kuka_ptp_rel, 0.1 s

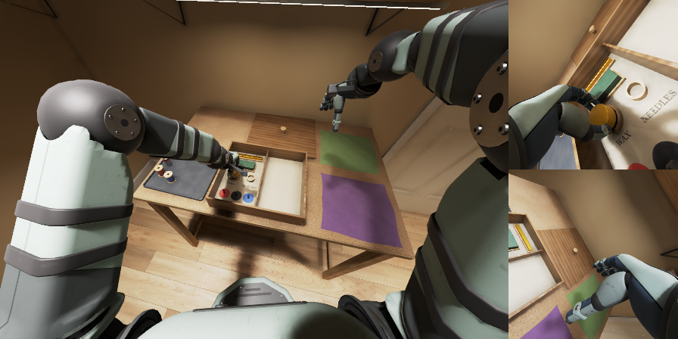R joints 164 -15 -28 102 -35 -26 10, 529 -239 299, 0 0 -100, 100 0 0, 81, tips 13 -10 103, 18 89 104, 3 90 105, -11 90 102. L joints 132 -6 21 101 13 6 -5, 560 54 45, 1 4 -100, -96 27 0, 37, tips 13 -14 105, 21 -63 105, 5 -64 105, -8 -36 47. Torso joints 629. Base. Head -3 51. Camera 130 -5 577, 63 -4 -78, -6 -100 0

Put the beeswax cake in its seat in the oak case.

L: PTP_REL {A1 -0.30, A2 -0.07, A3 -0.06, A4 -0.06, A5 -0.01, A6 0.24, A7 0.00}
L: GRIP(22.1)
